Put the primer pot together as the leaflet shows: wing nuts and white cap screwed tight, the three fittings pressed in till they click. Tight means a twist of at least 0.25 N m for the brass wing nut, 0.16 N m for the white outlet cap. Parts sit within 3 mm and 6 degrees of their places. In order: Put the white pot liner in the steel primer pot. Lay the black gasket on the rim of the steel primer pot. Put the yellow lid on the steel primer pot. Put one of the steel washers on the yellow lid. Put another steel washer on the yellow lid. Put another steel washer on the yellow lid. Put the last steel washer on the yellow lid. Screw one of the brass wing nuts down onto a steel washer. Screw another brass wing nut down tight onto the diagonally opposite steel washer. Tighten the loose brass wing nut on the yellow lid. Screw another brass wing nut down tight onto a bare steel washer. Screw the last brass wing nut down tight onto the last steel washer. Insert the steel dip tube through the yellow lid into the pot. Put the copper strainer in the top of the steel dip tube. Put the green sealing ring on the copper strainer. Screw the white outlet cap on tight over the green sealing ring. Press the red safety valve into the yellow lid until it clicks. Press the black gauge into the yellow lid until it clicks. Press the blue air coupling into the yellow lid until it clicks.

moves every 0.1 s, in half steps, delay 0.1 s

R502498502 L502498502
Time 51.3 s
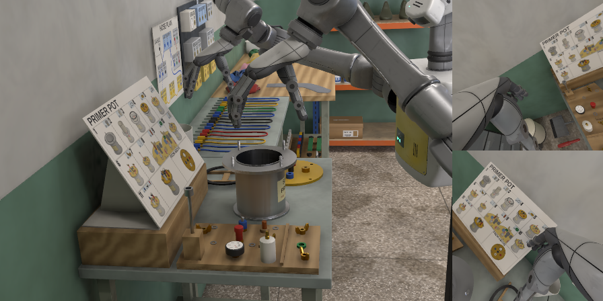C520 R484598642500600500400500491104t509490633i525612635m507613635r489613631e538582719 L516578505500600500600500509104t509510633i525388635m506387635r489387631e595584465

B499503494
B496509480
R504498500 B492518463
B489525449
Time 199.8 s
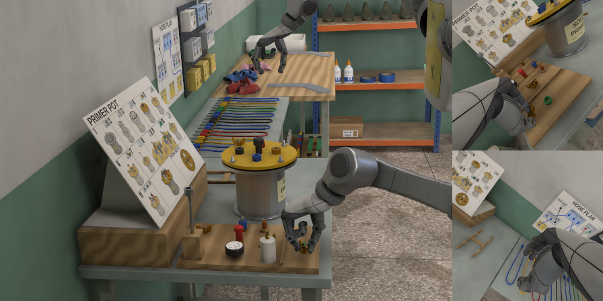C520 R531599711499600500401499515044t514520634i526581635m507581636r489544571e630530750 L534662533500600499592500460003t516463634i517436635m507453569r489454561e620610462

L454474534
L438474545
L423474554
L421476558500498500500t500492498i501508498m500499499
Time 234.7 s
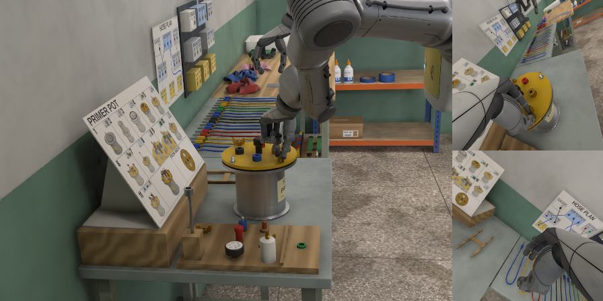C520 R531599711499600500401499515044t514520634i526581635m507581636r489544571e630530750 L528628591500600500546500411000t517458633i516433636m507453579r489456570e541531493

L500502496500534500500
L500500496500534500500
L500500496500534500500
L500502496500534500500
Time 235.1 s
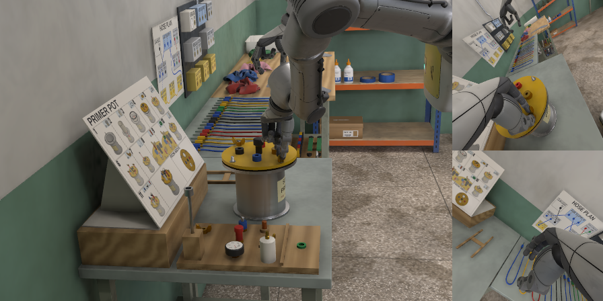C520 R531599711499600500401499515044t514520634i526581635m507581636r489544571e630530750 L528628591500600500524500403000t517458633i516433636m507453579r489456570e541526496

L500500496500534500500
L500500498500534500500
L500502498500534500500
L500500498500534500500
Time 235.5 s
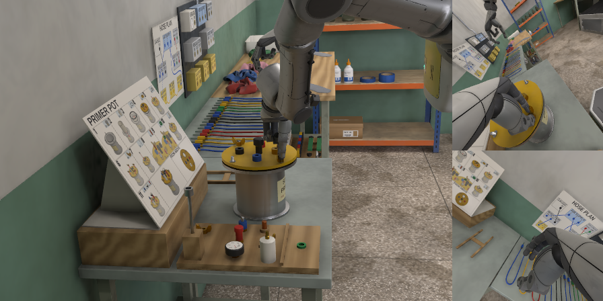C520 R531599711499600500401499515044t514520634i526581635m507581636r489544571e630530750 L528628591500600501500501400000t517458633i516433636m507453579r489456570e540520501

L500500498498526500500
hold
hold
hold
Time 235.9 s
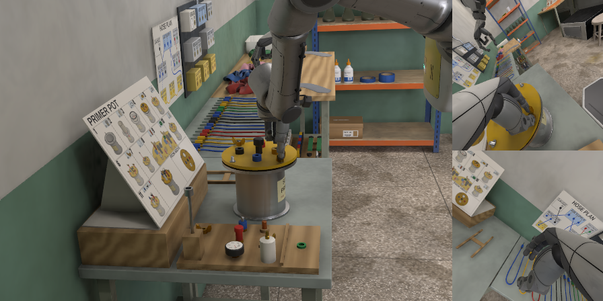C520 R531599711499600500401500515044t514520634i526581635m507581636r489544571e630530750 L528628591500600500486500401000t517458633i516432636m507453579r489456570e538516507

L500502498500514500500
L500502498500528500500
L500500498500534500500
L500500498500532500500
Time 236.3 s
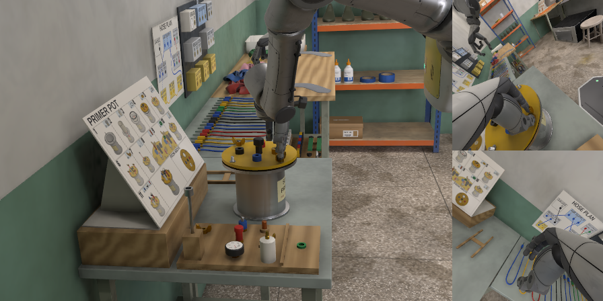C520 R531599711499600500401499515044t514520634i526581635m507581636r489544571e630530750 L528628591500600500474500403000t517458633i516432636m507453579r489456570e538515510

L500502498500522500500
Lt499507501i501502499
hold
hold
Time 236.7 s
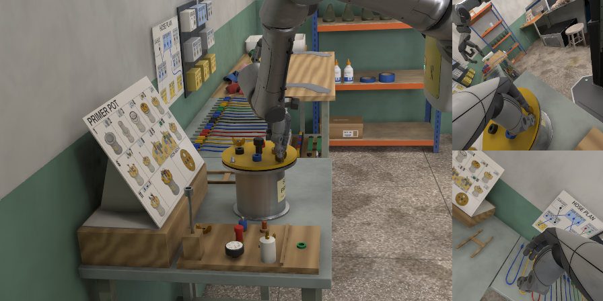C520 R531599711499600500401499515044t514520634i526581635m507581636r489544571e630530750 L527628591500600500463500407000t517458632i516432636m507453579r489456570e537513514

L500500498500514500500e493506512
L500500498500528500500e489512517
L500500500500534500500e487516519
L500500500500532500500t499506502
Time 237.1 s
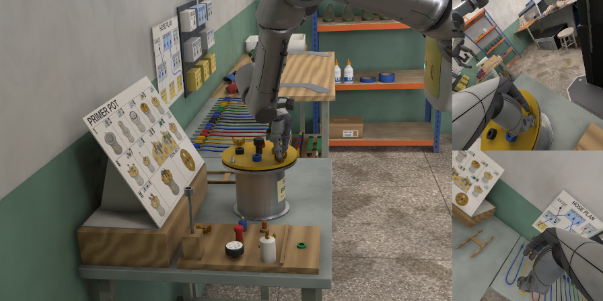C520 R531599711499600500401499515044t514520634i526581635m507581636r489544571e630530750 L527628591500600500452500412000t517459632i516432636m507453579r489456570e536514515

L500500498500522500500t499505502i501503499e491512516
Lt499504502i501504499m499500499
Lr500500499
Lt499505501
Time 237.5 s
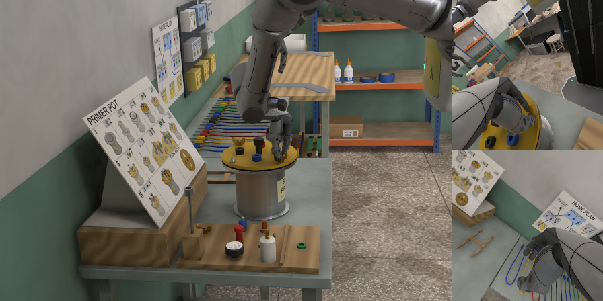C520 R531599711500600500401500515044t514520634i526581635m507581636r489544571e630530750 L527628591500600501443500418000t517458633i516431636m507453579r489456570e535516517

L502500500500504500500t499506501i501503499
L502500500500514500500e493512512
L500500500500526500500r500500501e489520513
L500500500500534500500t499503501i501505499e487524515
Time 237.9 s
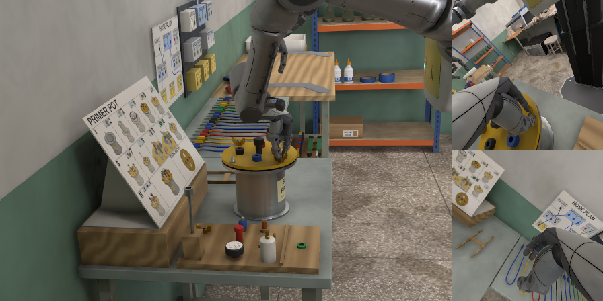C520 R531599711499600500401499515044t514520634i526581635m507581636r489544571e630530750 L527628591500600501438500421001t517459632i516431636m506453578r489456569e534516517

L500500500500534500500t499501501i501507499m500500498r500500499e487524517
L502500500500522500500i501509498m500500497r500500497
Li501509498m500500497
Lt499503501i501507498m500500497r500500497
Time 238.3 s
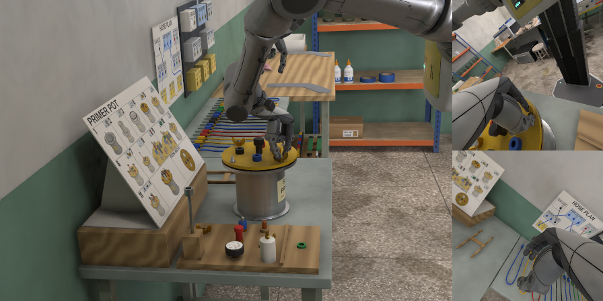C520 R531599711500600500401500515044t514520634i526581635m507581636r489544571e630530750 L527628591500600501426500432000t517458633i516431636m507453576r489456568e533520519

Lt499504501i501506499r500499498
L502498498500500500500i501505499m500500499r500499500
Lm500500501r500500501
Lr500500502
Lm500500502
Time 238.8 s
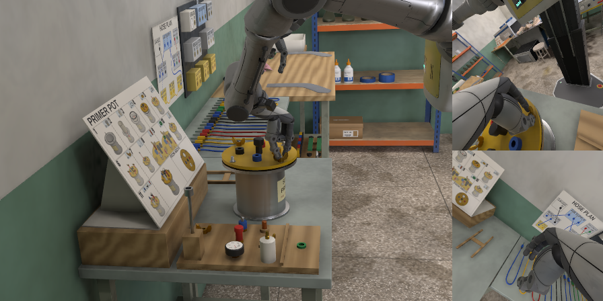C520 R531599711500600500401500515044t514520634i526581635m507581636r489544571e630530750 L527628591500600501427500431000t517458633i516431636m507453575r489456566e533519518

L502500498500502500500r500500501
L502500500500480500500t499506501i501504499e501518476
L502500500500448500500t498509501i500500499m500500502r500501502e509528444
L500488498500452500500t498511501i500497499m500501504r500501504
L500474496t499505502i500501500
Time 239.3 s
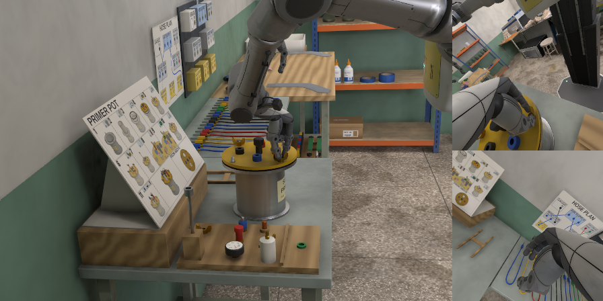C520 R531599711499600500401499515044t514520634i526581635m507581636r489544571e630530750 L528628591500600500441500419002t517461633i517433636m507453576r489456568e534522512

L500464500t500500501i500502500m500500502
L500462502500500500500
L500466502i500501500
L500474502
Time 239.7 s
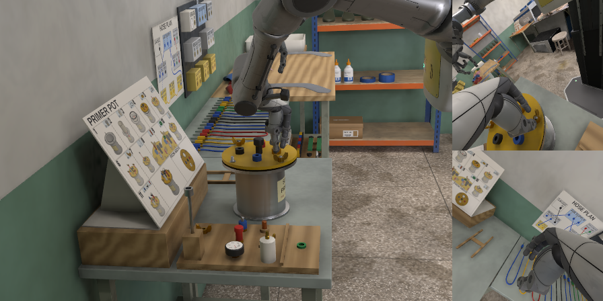C520 R531599711500600500401500515044t514520634i526581635m507581636r489544571e630530750 L527621591500600500449500414007t516466635i517433635m507453580r489457571e537517509

L496478504500492500500
L494480506500480500500
L494482506500464500500
L494486506500450500500
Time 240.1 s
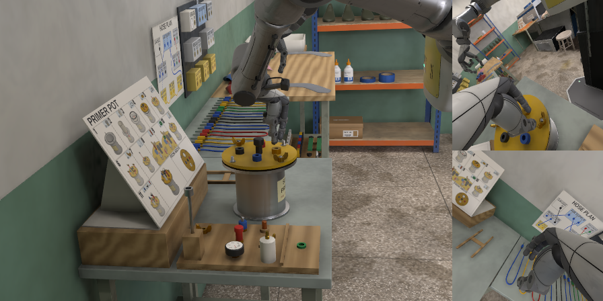C520 R531599711500600500401500515044t514520634i526581635m507581636r489544571e630530750 L526617593500600500455500411006t516466635i517433635m507453580r489457571e538514509

L496488506500444500500
L494488508502442502500
L494488508502442502500
L491490510500444502500
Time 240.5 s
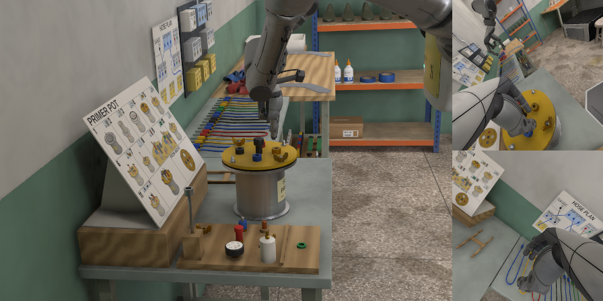C520 R531599711499600500401500515044t514520634i526581635m507581636r489544571e630530750 L524614595500600499493499400006t516466635i517433635m507453580r489457571e541509507

L489490513500444502500
L489490517500442502500
L485490521500442502500
L481490527500442502500
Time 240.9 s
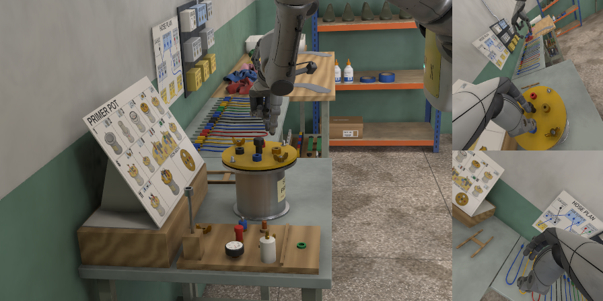C520 R531599711500600500401500515044t514520634i526581635m507581636r489544571e630530750 L521612598500600499535499406006t516466635i517433635m507453580r489457571e543503511

L474490535500446502500e489486561
L470492544500448502500e485498563
L469494546500454502500e483506563
L472496545500460502500e481512559
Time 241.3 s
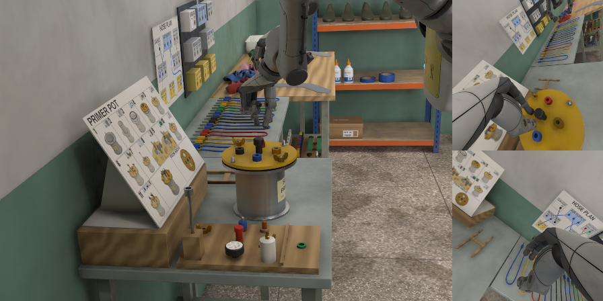C520 R531599711500600500401500515044t514520634i526581635m507581636r489544571e630530750 L515610607501600499572499431006t516466635i517433635m507453580r489457571e540500526

L472500543500456502500e479522557
L476504539500450502500e479526561
L480508535500446502500e486516577
L484508531500444502500
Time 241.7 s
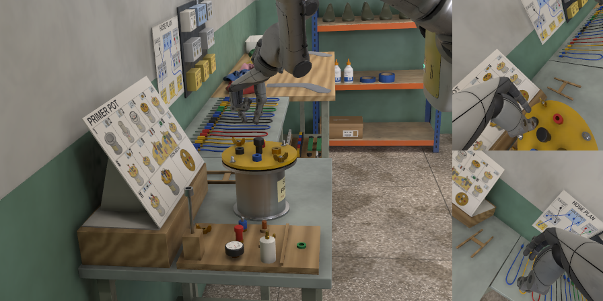C520 R531599711500600500401500515044t514520634i526581635m507581636r489544571e630530750 L509611615501600499589499455006t516466635i517433635m507453580r489457571e537503534

L489508527498442502500
L491508524498442502500
L493512520500444502500e503512584
L493514518500442502500e506516582
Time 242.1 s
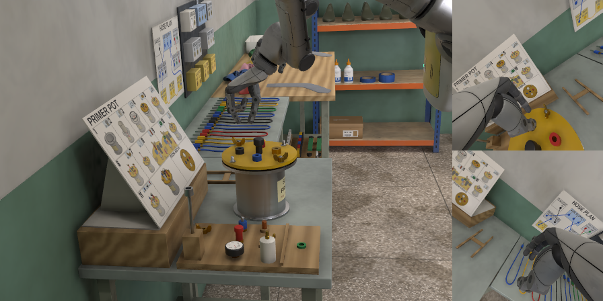C520 R531599711500600500401500515044t514520634i526581635m507581636r489544571e630530750 L506613621501600499600499496006t516466635i517433635m507453580r489457571e537504551

L493514516498442502500e506522578
L495516516498442502500e506528574
L495520518500444502500e504536570
L497526516500446502500e503544564
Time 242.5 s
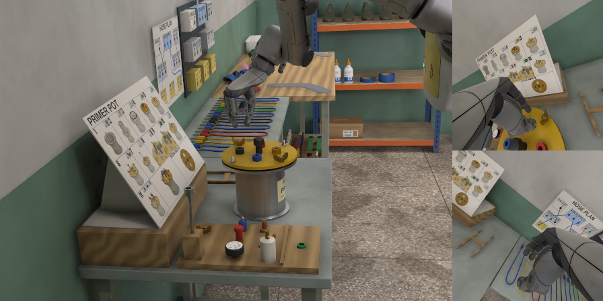C520 R531599711500600500401500515044t514520634i526581635m507581636r489544571e630530750 L504616624501600500593500538006t516466635i517433635m507453580r489457571e538507566

L497528512498458500500e501544552
L500526506498474500500e500536536
L502518502500488500500
L502506498
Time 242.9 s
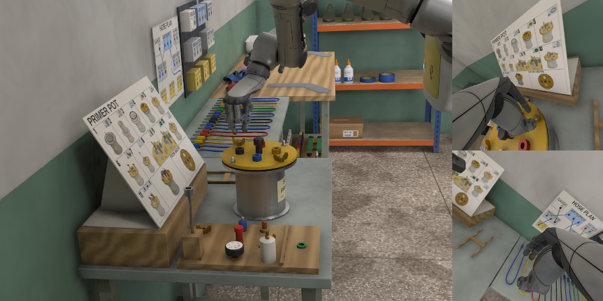C520 R531599711500600500401500515044t514520634i526581635m507581636r489544571e630530750 L503622627501600499577500564006t516466635i517433635m507453580r489457571e538515576

hold
hold
L500502496500496502500
L498508494502494502500
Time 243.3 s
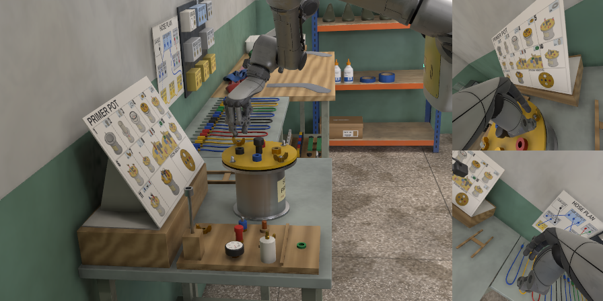C520 R531599711499600500401499515044t514520634i526581635m507581636r489544571e630530750 L503623627501600499576500565006t516466635i517433635m507453580r489457571e538515577

L498516496
L500518496
L502518496
L502514498500506500500
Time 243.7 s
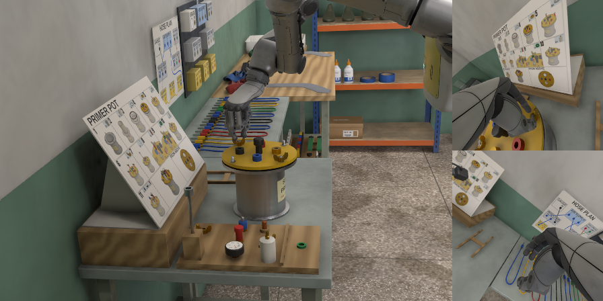C520 R531599711500600500401500515044t514520634i526581635m507581636r489544571e630530750 L502626627500600500574500567006t516466635i517433635m507453580r489457571e537518577

L500506498500540500500
L500500496500578500500e488482455
L504498494500596500500e474496419
L504498494502598500500
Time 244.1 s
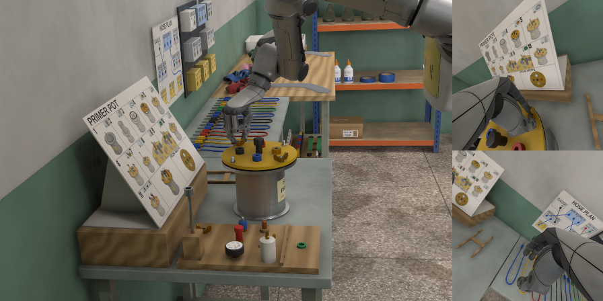C520 R531599711499600500401500515044t514520634i526581635m507581636r489544571e630530750 L501628627500600499590500544006t516466635i517433636m507453580r489457571e536517573

L502500494504596500500
L502500496502592500500
L502500496502588500500e486510421
L502498496502582498500
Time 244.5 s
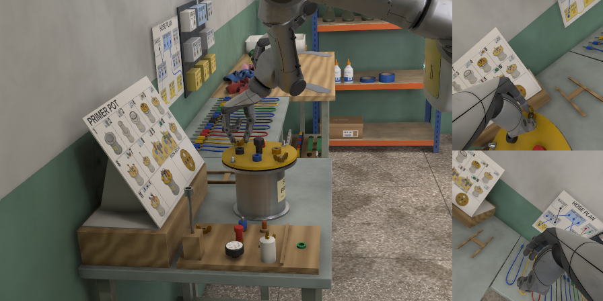C520 R531599711499600500401499515044t514520634i526581635m507581636r489544571e630530750 L502628627499600499597501475007t516466635i516432636m507453580r489457571e531518554

L502498496502578498500t500499499
L502500496502574498500t500498499i500502499
L502498496502572498500i500503499
L502498496502568498500
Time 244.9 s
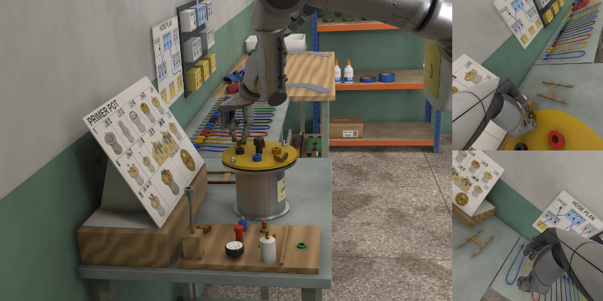C520 R531599711499600500401500515044t514520634i526581635m507581636r489544571e630530750 L502628627499600499568500427008t516466634i516432636m507453580r489457571e530520541

L502498496502564500500
L500498498502560500500t500495499i501506499m500500499r500500499
L500498498500556498500t501491498i502510497m500500496r500500497
L502498496500552498500t501490497i502511497e495518514
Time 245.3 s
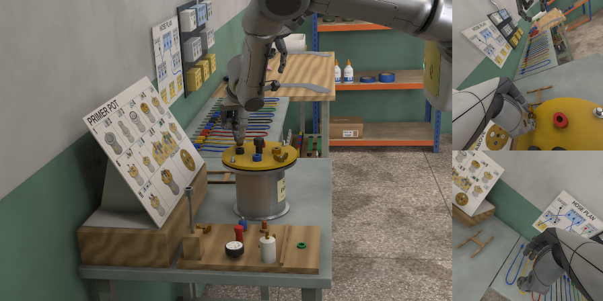C520 R531599711499600500401499515044t514520634i526581635m507581636r489544571e630530750 L501628626499600500527500404007t516466634i516432636m507453580r489457571e529522537

L502498498500550498500t501491498i502510497m500500497r500500497
L502498496500548500500t500493498i501508498m500500497r500500497
L502498498500546500500t500494498m500500497r500500497
L502498498500542500500t500494498i501507498m500500497r500500497
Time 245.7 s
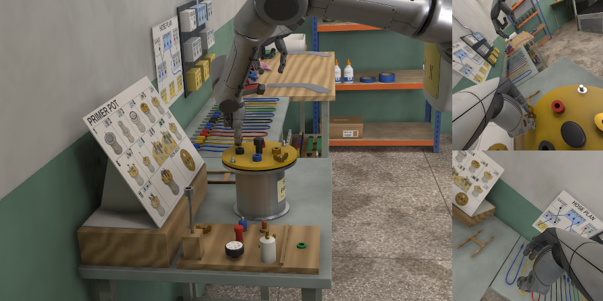C520 R531599711500600500401500515044t514520634i526581635m507581636r489544571e630530750 L501628626499600500490500400006t516465634i516433635m507453576r489457567e528525540

L502498498500540500500t500495499m500500497r500499497
L502498498500536500500t500495499i501507498m500500497
L502498498500522500500t500494499r500499499
Li501508498r500499499
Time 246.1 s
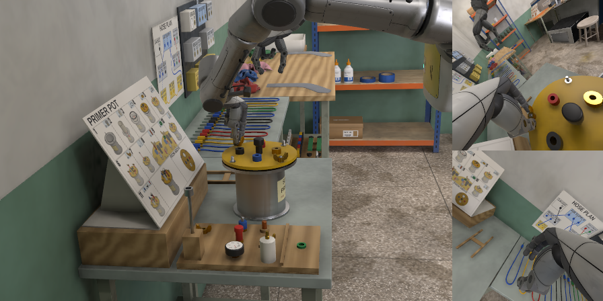C520 R531599711500600500401500515044t514520634i526581635m507581636r489544571e630530750 L501628626499600500462500407007t516465634i516432636m507452572r489456564e528528544

hold
Li501507498
L502498498500504500500t500496499i501506499
L502498498500514500500i501505499m500500501r500500501
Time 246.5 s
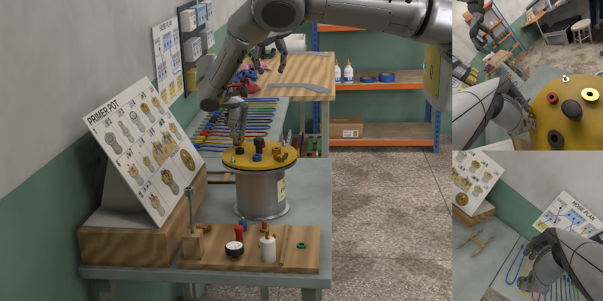C520 R531599711499600500401499515044t514520634i526581635m507581636r489544571e630530750 L501628626499600500459500409007t516465634i516432636m507453571r489455563e527529545

L502498498500526500500t500497499m500500502r500500502e495526520
L502498498500532500500i501505499m500500503r500501503e495532520
L502498498498534500500t500498500i501504499m500500503r500501503
L502498498498534500500m500500503r500501503
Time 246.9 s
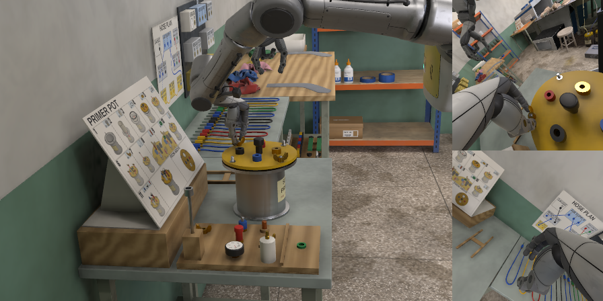C520 R531599711500600500401500515044t514520634i526581635m507581636r489544571e630530750 L501628626499600501444500417007t516465634i516431636m507453573r489456565e527532547

L502498500500534500500m499500503e497538528
L502498500500536500500i501504499r500500502
L502498498500532500500t500498499m500500502
L504498500500522500500m500500502
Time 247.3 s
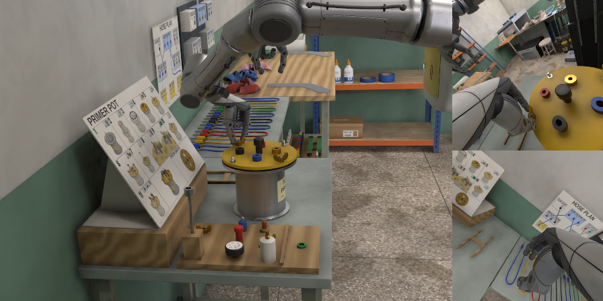C520 R531599711500600500401499515044t514520634i526581635m507581636r489544571e630530750 L501628626500600500425500433007t516465635i516431636m507453576r489456568e526537551

Lr500500501
L504498498t500498500
Lt500495499i501507498m500500499r500500499
L502498498500504500500t500494499i501509498m500500497r500500497
L502498498500514500500i501508498
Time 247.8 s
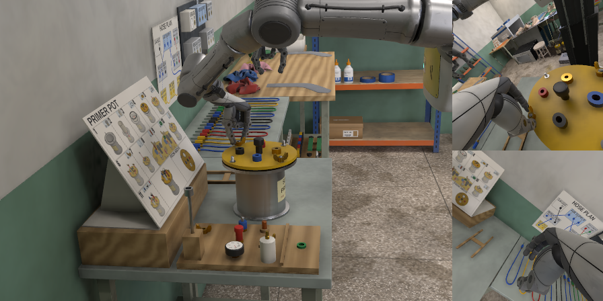C520 R531599711500600500401500515044t514520634i526581635m507581636r489544571e630530750 L501628626500600500422500438007t516466634i516431636m507453578r489456569e527538554

L504498498500526500500t500495499i501507499m500500497r500499498
L504498500500534500500t500497499i501506499
L502498500500536500500i501505499
L504498500500536502500t500498499m500500501r500501501e504538540
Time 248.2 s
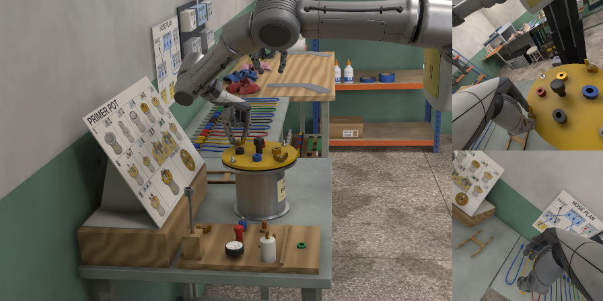C520 R531599711500600500401500515044t514520634i526581635m507581636r489544571e630530750 L501628626500600500414500450007t516466635i516431636m507453574r489455566e527541558

L504498500500534502500i501504499m500500502r500501502
L502498498500534500500m500500503
L504498500498534500500r500500502
L504498500498524500500m500500502
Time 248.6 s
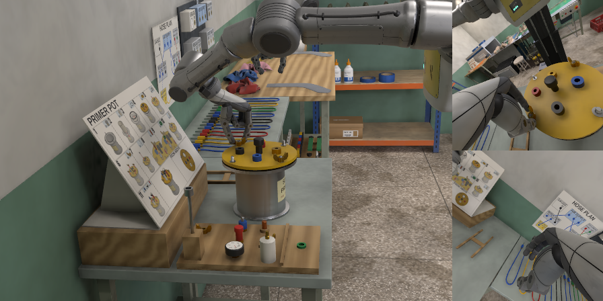C520 R531599711500600500401500515044t514520634i526581635m507581636r489544571e630530750 L501628626500600501404500471008t516465634i516430636m507453576r489456567e528546564

Lt500497499i501507498m500500501
L504498496500498500500i501509498m500500499r500500499
hold
hold
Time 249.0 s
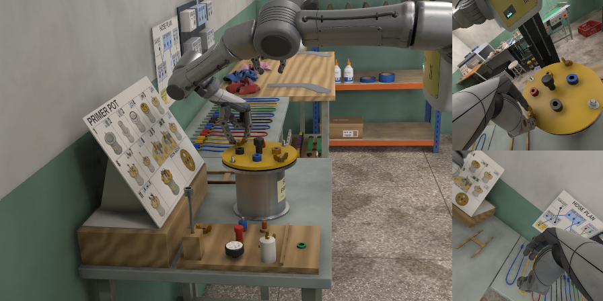C520 R531599711500600500401500515044t514520634i526581635m507581636r489544571e630530750 L501628626501600500403500477008t516464634i516428636m507453577r489456568e528547566

L504496498500506502500t500497500m500500499r500500499
hold
L504498498500508502500t501494499i502511497
Re492506500 L506498498502514502500m500500497r500499498e503520514
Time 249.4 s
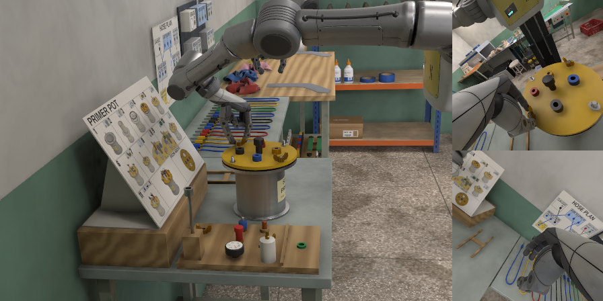C520 R531599711500600500401500515044t514520634i526581635m507581636r489544571e630530750 L501628626500600500403500476008t516465634i516429636m507453576r489456567e528547566

L508498498502520502500t500496499i501510498
L508498498500524500500t500497499i501509498
L504498498500498500500t500497499
Lm500500501
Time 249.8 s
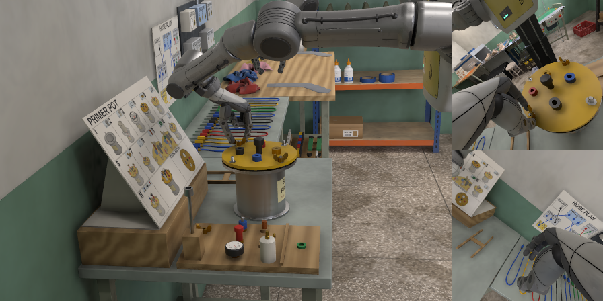C520 R530599711500600500401500515044t514520634i526581635m507581636r489544571e630530750 L500628626499600500401499484008t516464634i515426637m507453573r489455565e528548567

Li502511498
hold
hold
L502498496500470500500r500500501
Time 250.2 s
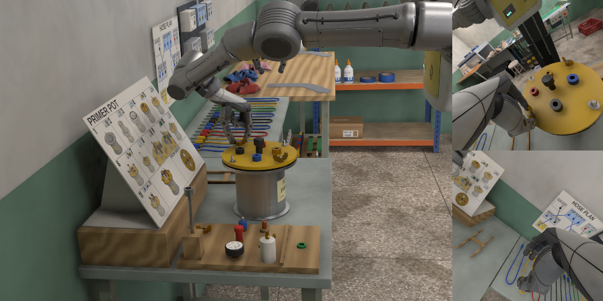C520 R531599711499600500401499515044t514520634i526581635m507581636r489544571e630530750 L501628627500600500402500478008t516464634i516428637m507453574r489455565e528548565

L504494496500442500500t500499500i501508498m499500502r500501502
L502482494502454502500t500503500i501503499m499501503r500501504
L500468494t499506500i500497499m500501504r500501505
L502462494m500501504
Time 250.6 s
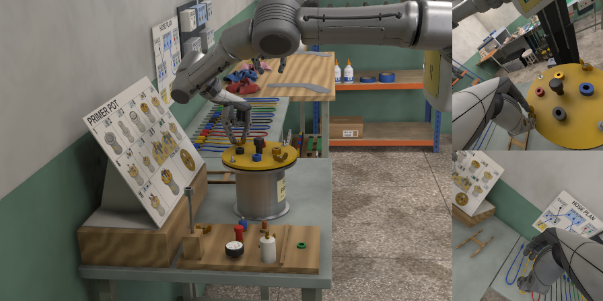C520 R531599711500600500401500515044t514520634i526581635m507581636r489544571e630530750 L501627627499600500412499452005t516464634i516432636m507453575r489456567e526543556

L505464488m500500502
L505470480m500499502r500500501
L505476472500500498500
L508482458
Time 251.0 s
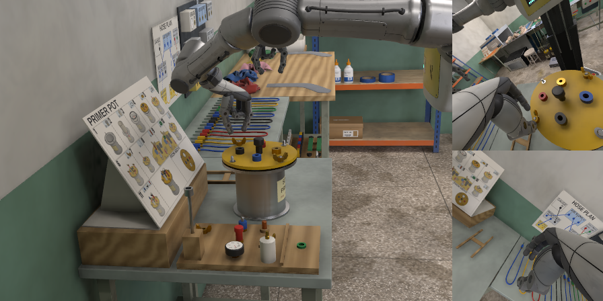C520 R531599711500600500401500515044t514520634i526581635m507581636r489544571e630530750 L501620625498600500413499451012t515470634i516429635m507454579r489456571e526538552

L511484447e500478464
L514486431500498500500
L516490419500494500500
L517496413500480498500
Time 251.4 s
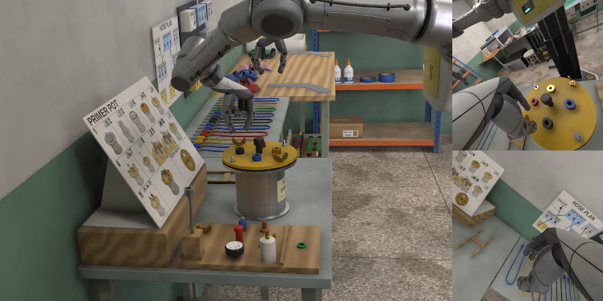C520 R531599711500600500401500515044t514520634i526581635m507581636r489544571e630530750 L503617614499600500413499450013t515470634i516428635m507453580r489456571e527531542

L515502415500468498500
L514512417500460498500
L514518417500458498500
L512526417500458500500
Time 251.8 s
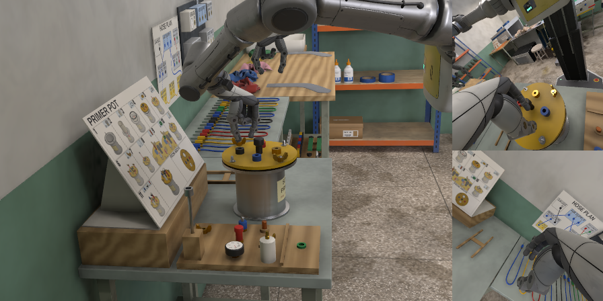C520 R531599711499600500401499515044t514520634i526581635m507581636r489544571e630530750 L506618596499600500425499433013t515470634i516428635m507453580r489456571e530527521

L512532419500460500500e528500419
L512538421500460500500
L512546421500458500500
L514554423502456498500
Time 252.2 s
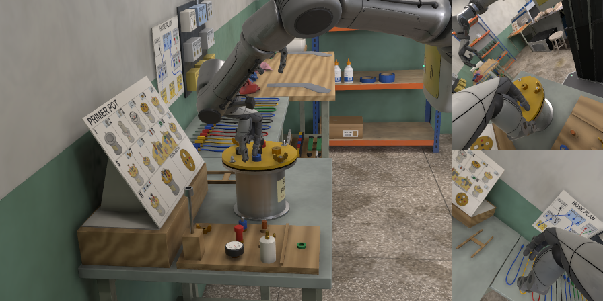C520 R531599711499600500401499515044t514520634i526581635m507581636r489544571e630530750 L508624579499600500449499414013t515470634i516428635m507453580r489456571e537527503

L514558427502456500500
L514566429500456500500
L514570435500456500500
L515574441500456500500
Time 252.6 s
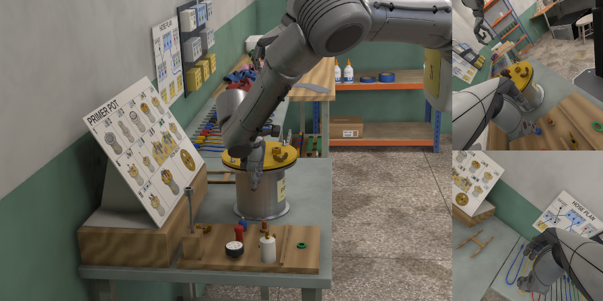C520 R531599711499600500401499515044t514520634i526581635m507581636r489544571e630530750 L511638563500600500480500402013t515470634i516428635m507453580r489456571e544533487

L515574447500460502500
L510566456500468502500
L508554468502478502500
L505542482502486502500
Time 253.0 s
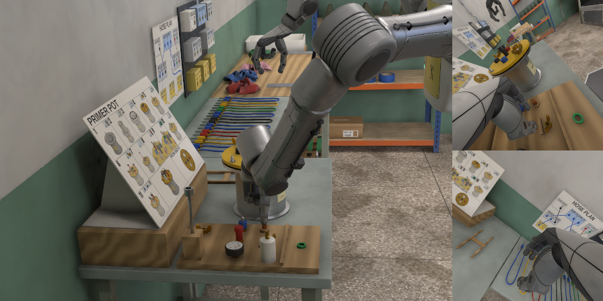C520 R531599711499600500401499515044t514520634i526581635m507581636r489544571e630530750 L513653552500600500509500400013t515470634i516428635m507453580r489456571e551544477

L505532490500492502500
L504518496
hold
L502498500500500500500
